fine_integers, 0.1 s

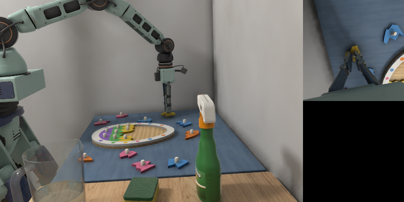R 607 264 44, 0 0 -100, 18 -98 0, 12. Base. Camera 542 -1088 373, -1 98 -21, 100 -1 -6
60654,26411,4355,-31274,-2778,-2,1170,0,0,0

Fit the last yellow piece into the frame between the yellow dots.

59910,25290,7155,-31307,-2368,-3,0,-10,-23,-1
